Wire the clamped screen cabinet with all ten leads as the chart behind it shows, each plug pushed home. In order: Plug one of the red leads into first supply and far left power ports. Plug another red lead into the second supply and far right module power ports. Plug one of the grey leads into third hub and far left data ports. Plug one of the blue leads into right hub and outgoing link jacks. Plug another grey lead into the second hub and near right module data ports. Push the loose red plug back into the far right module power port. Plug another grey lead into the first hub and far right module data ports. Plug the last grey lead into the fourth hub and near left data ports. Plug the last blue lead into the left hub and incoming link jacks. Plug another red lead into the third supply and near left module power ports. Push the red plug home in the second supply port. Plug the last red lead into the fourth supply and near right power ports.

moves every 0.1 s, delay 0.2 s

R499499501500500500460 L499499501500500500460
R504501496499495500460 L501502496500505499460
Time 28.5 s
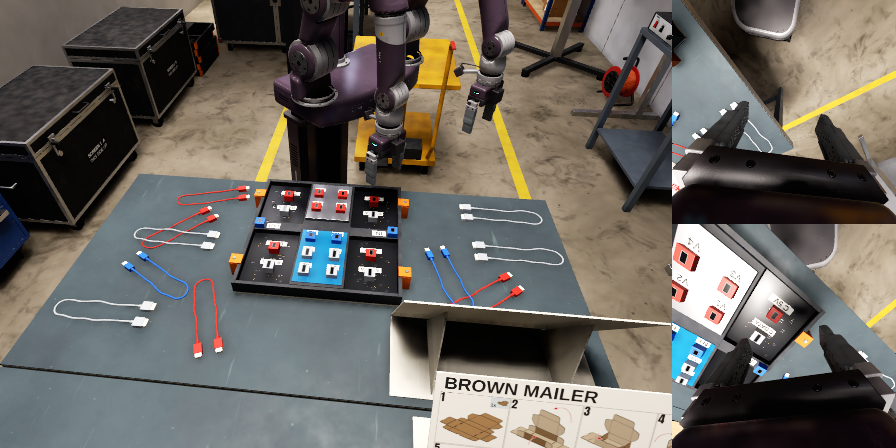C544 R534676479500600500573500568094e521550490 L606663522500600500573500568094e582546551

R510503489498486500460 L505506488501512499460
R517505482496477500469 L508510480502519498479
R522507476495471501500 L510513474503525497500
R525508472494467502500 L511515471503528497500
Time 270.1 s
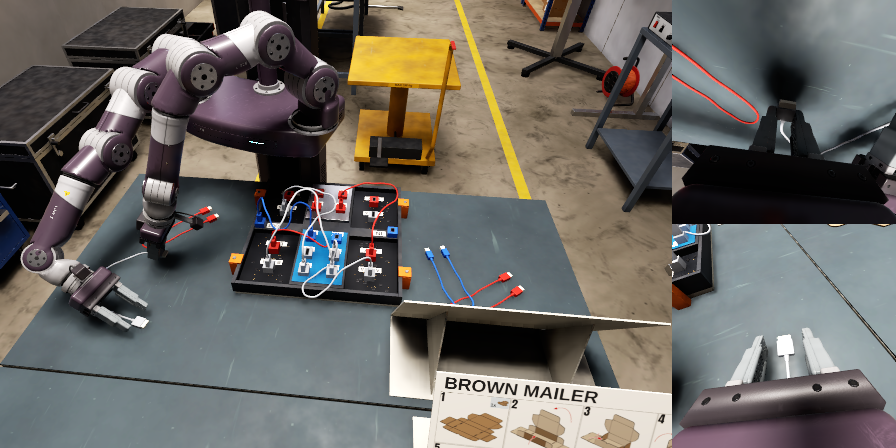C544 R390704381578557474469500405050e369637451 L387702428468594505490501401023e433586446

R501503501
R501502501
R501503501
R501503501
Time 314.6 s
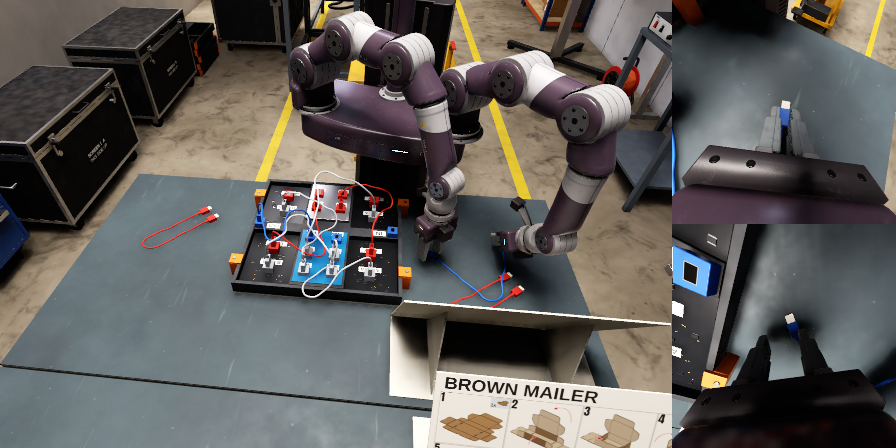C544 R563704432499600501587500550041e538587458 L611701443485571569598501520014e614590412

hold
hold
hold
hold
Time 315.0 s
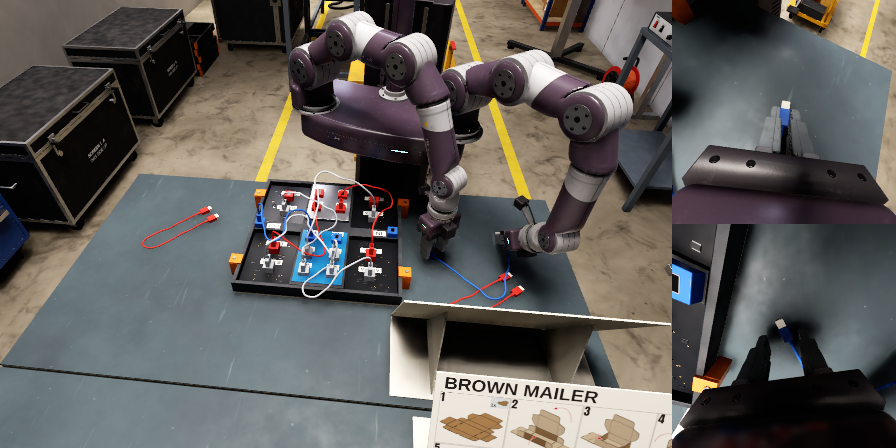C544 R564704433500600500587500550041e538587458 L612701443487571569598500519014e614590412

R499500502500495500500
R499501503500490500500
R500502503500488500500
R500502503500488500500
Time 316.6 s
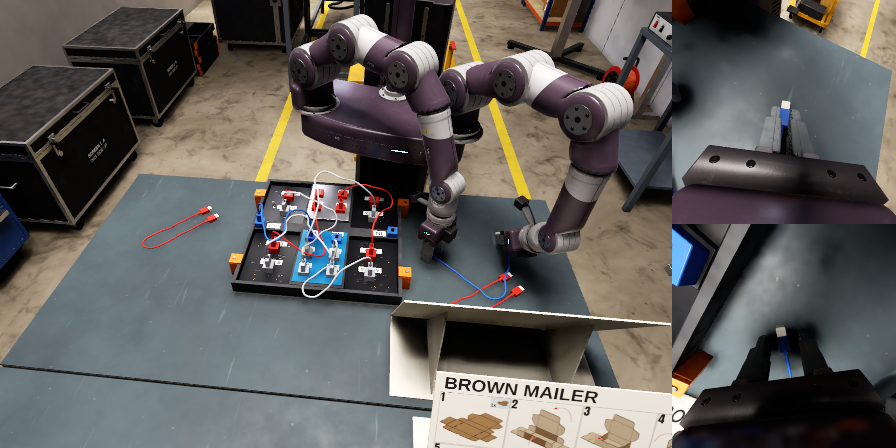C544 R565709434500600500570500572041e540591458 L612701443487571569598500519014e614590412

R499499501
hold
hold
hold
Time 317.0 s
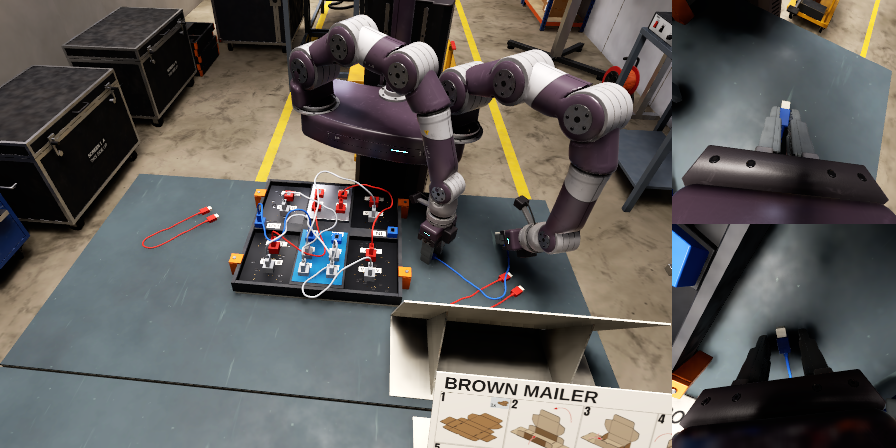C544 R565709434500600500570500572041e540591458 L612701443487571569598500519014e614590412

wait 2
R500499501500500500460
hold
R499499501
hold
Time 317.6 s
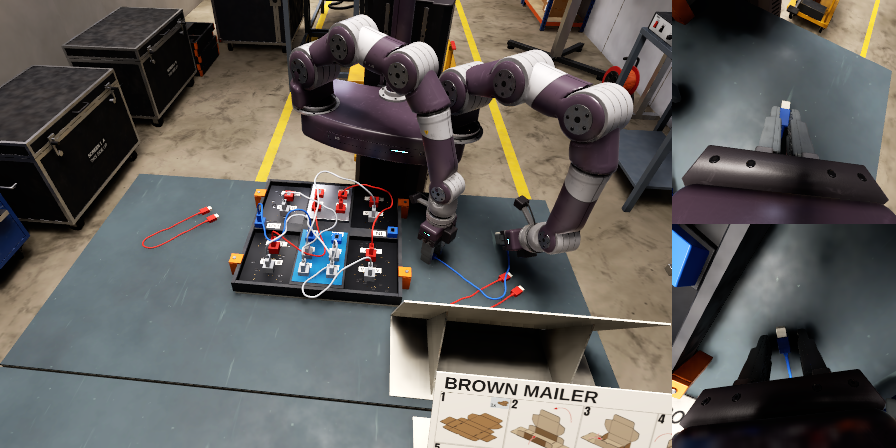C544 R565709434500600500570500572014e540591458 L612701443487571569598500519014e614590412

hold
hold
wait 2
R500492501
R501483500500499499500 L500497500500501500500
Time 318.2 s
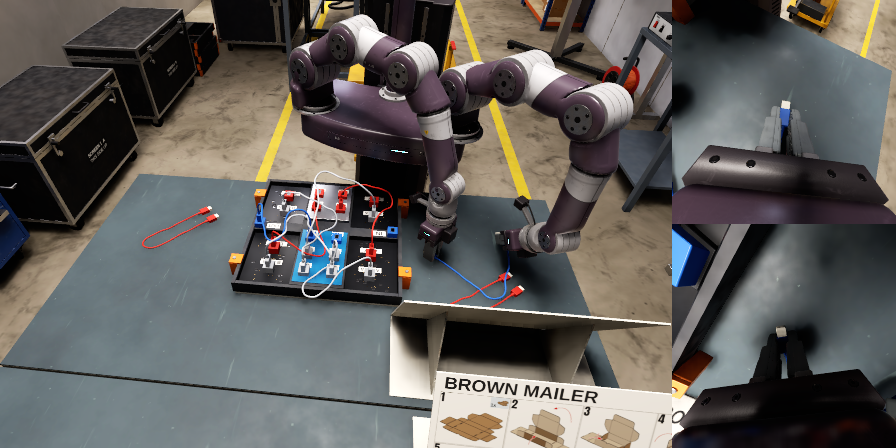C544 R565709434500600500570500572014e540591458 L612701443487571569598500519014e614590412

R506477493498495498500 L504489497499505499500
R512474486497491497500 L508479493498510498500
R518466478495488495500 L511470489497515497500
R521459473494485493500 L513464487496518496500
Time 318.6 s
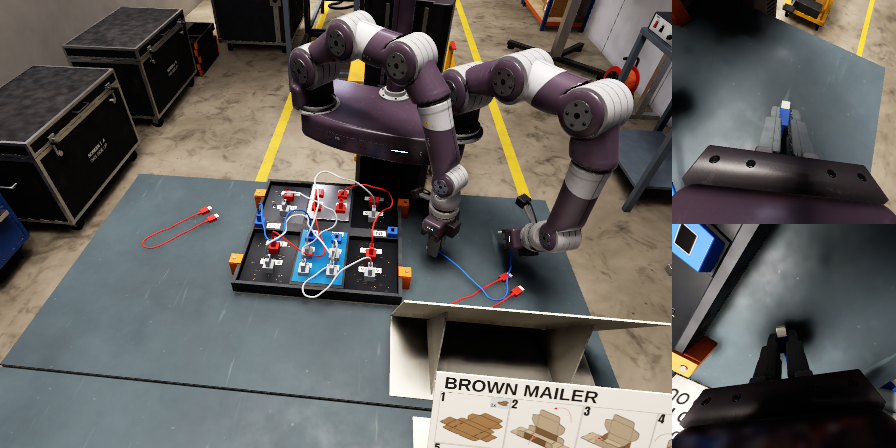C544 R567701431503600498565500576014e538585459 L614696441493572569599499511014e611585412

R522454472492484493500 L514461485496519496500
R521452472491483493500 L514462485497520495500
R516452472491482494500 L513462484497521495500
R510453471491481496500 L512463483497524494500
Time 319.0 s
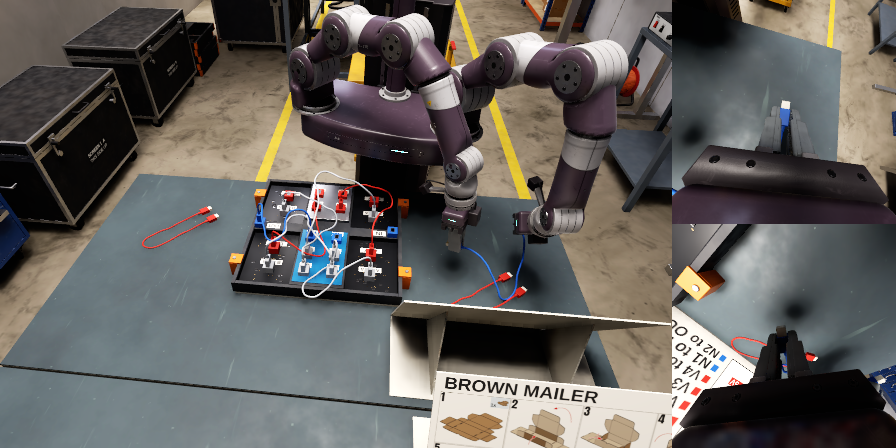C544 R577682419514598489545503589014e535575460 L620681434516576563598493484014e602570416

R496461470492480498500 L510467483498528495500
R484470472493479501500 L507473484499529496500
R477483478496482503500 L503482487500525497500
R477492485498487503500 L501490490501520498500
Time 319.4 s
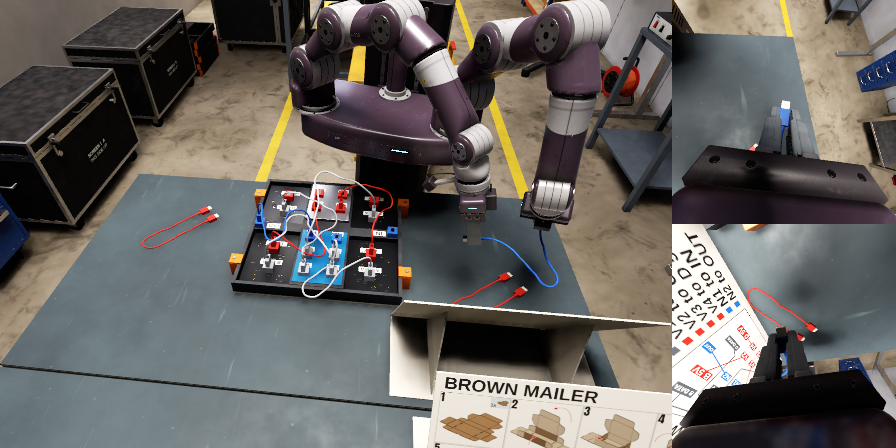C544 R576666406521596484517513598014e528569459 L624667427543577548584486448014e592557422

R485498493499493502500 L500496495501512499500
hold
hold
hold
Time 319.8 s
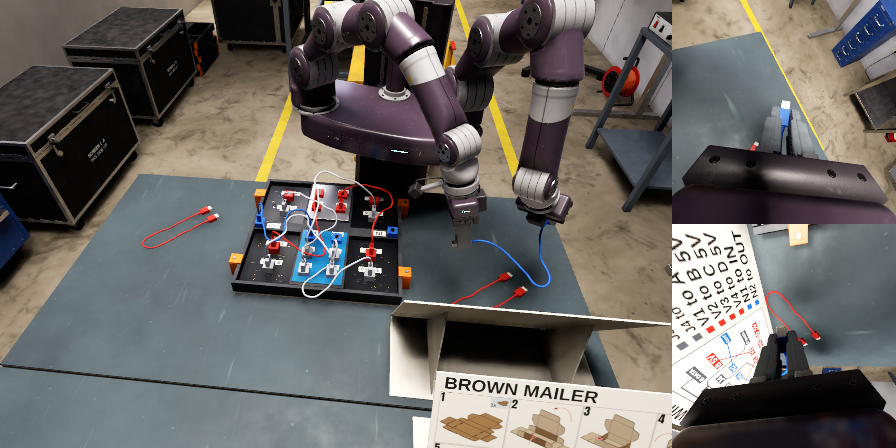C544 R570664401521597485504514599014e525568456 L625665424552575540572485433014e588555423

R499499501
hold
B499500501
B492502510
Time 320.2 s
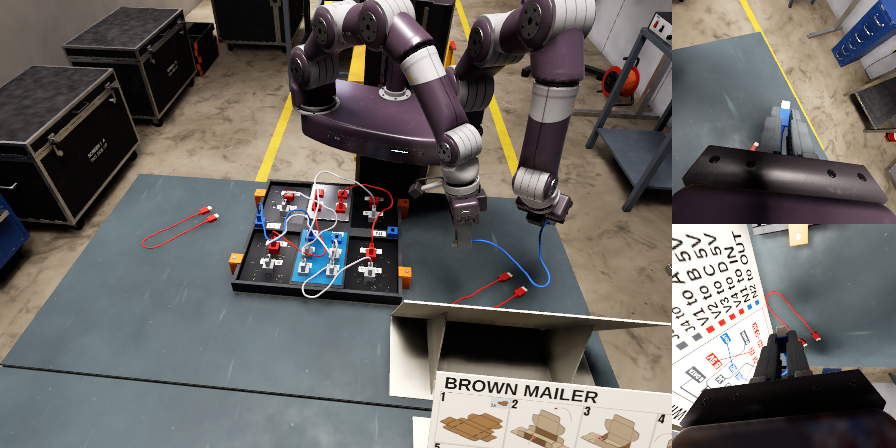C544 R570664401520597485504515599014e525568456 L625665424552575540573485433014e588555423

B478505525
B463507541
B452508553
B446509559
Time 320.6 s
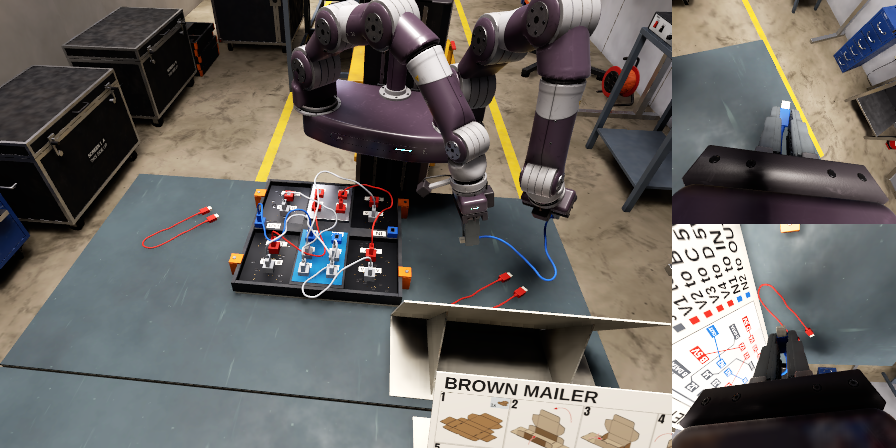C544 R581665410522597487498514599014e533568464 L634665436550575544577485438014e599555435

B446509559
B453508552
B465506540
B480504523
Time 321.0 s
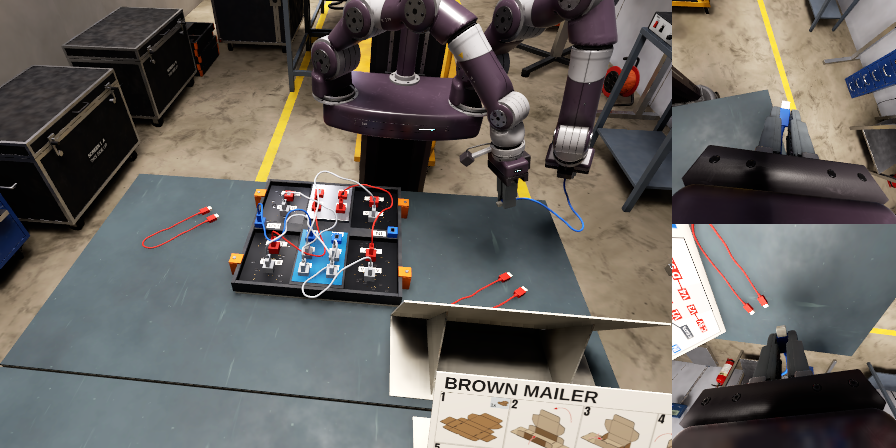C544 R608664441523597489481515597014e550568483 L655665476541576551586485452014e620555466

hold
hold
hold
hold
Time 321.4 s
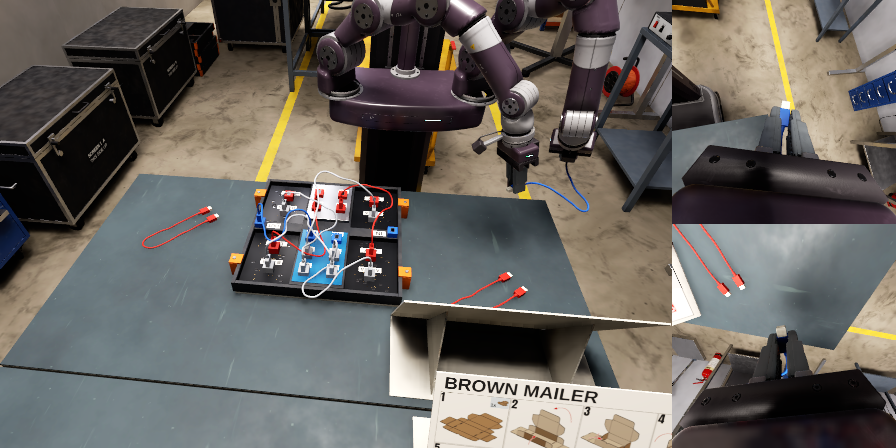C544 R612664447524597491477515596014e554568488 L659665484539575553588485455014e624555473

hold
L500499503
hold
hold
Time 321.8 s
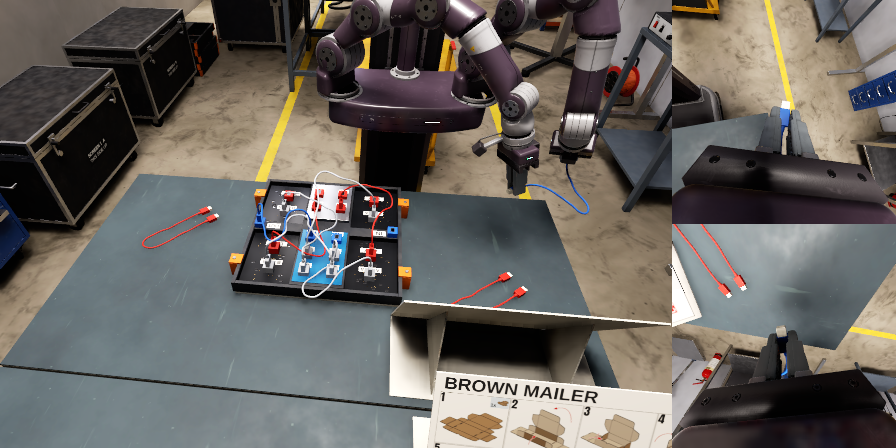C544 R613664448524597491477515596014e554568488 L659665484539575553588485455014e624555473

hold
hold
hold
R489502494499493502500 L500499495501509499500
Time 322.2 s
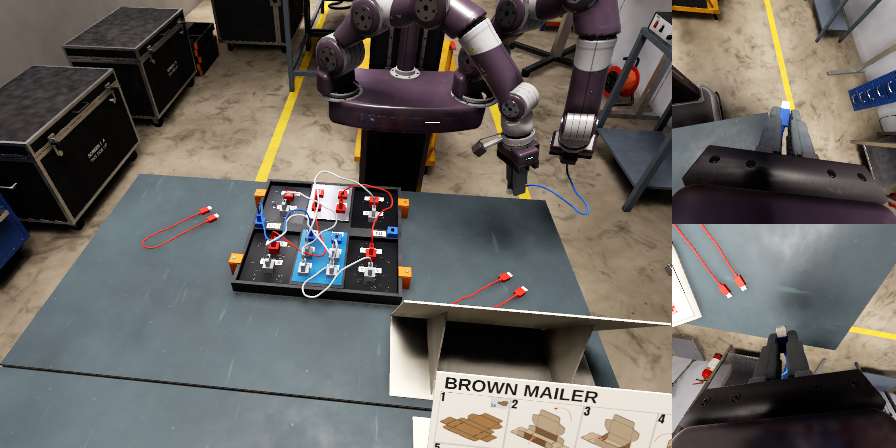C544 R612664447524597491477514596014e554568488 L659665483539575553588485455014e624555473

R477505485498486504500 L500499486503518498500
R467507477497479506500 L497499476504527496500
R463507474496474507500 L495499468503533495500
R465506474495471507500 L492501463503535495500
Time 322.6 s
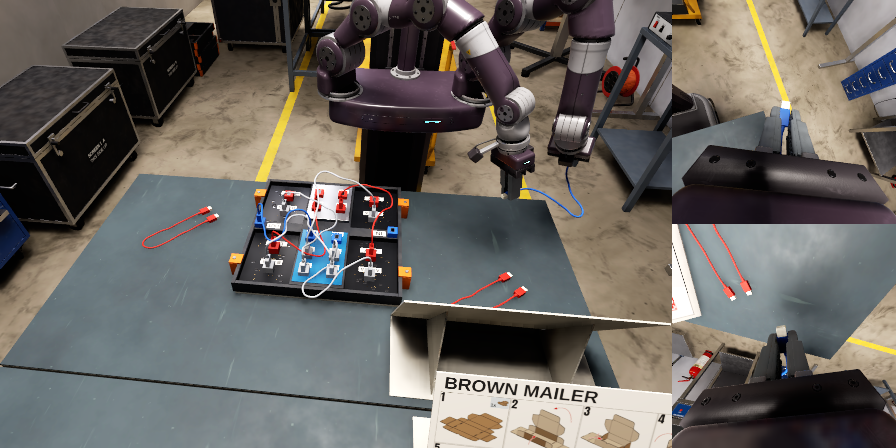C544 R604666441520598493459515590014e551569484 L659665478553572545575485435014e619556471

R469505477494469506500 L489505460503535496500
R471511479494467506500 L484513459503535497500
R472520483495466507500 L479523461504535498500
R472533491497466507500 L473535466506534500500
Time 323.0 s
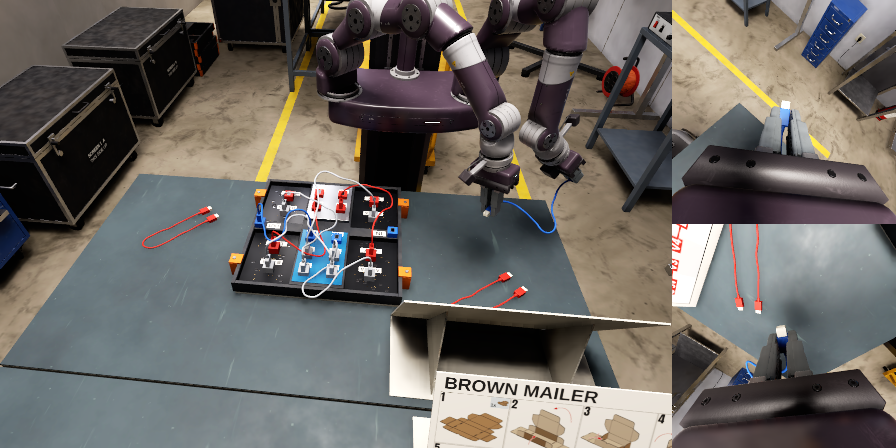C544 R591670431514599494422515561014e546571477 L654668461573567515532487406014e609561465

R472544499499466508500 L468544471507532502500
R473549505500466508500 L464550475507530504500
R476548508501467507500 L463550479506528505500
R480540509501472505500 L466542485504524505500
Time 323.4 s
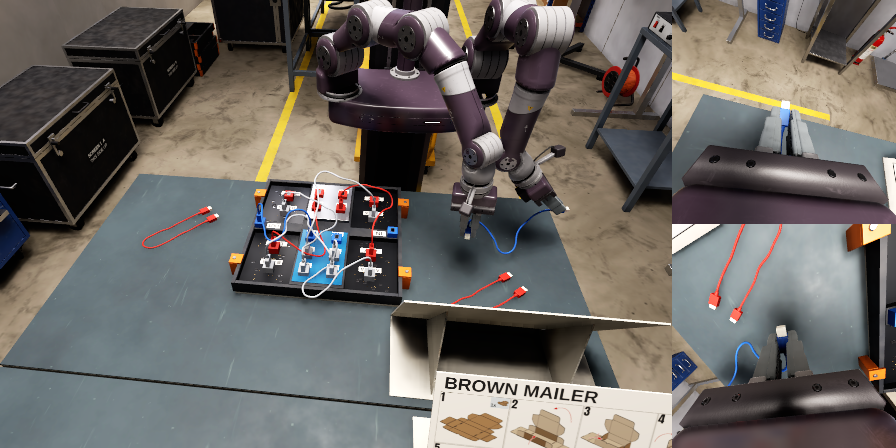C544 R579688429505600498401505514014e546582471 L642686448572568488486497401014e599577456

R485531506500479503500 L472533489502519505500
R494524492500488501500 L484518495501510503500
R501522479
R504517477
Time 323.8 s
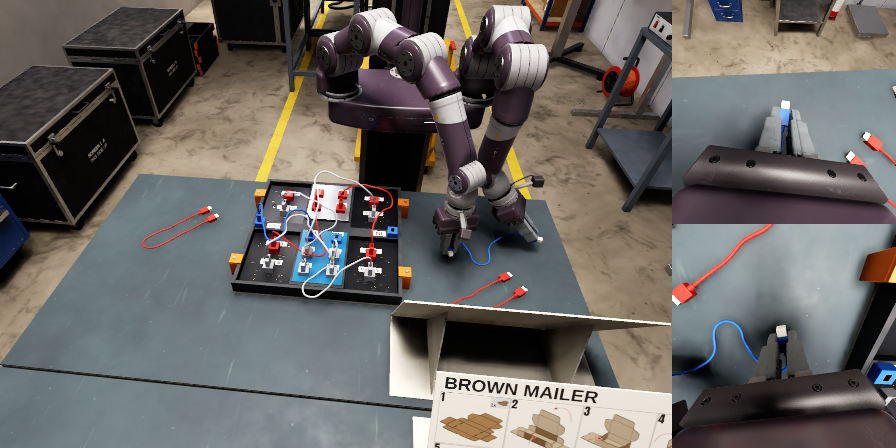C544 R573702429500600500402500482014e546593467 L631701443564572473461500408014e593589452

R503512482
R502507489
R501503494499501500527
hold
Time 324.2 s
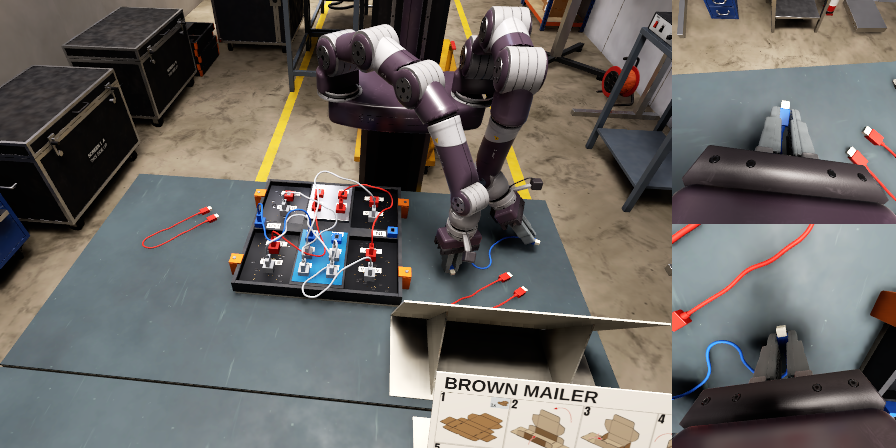C544 R575709421500600501402500481014e546603464 L631701443563573473461500408014e593589452

R500499500
hold
hold
R500495501
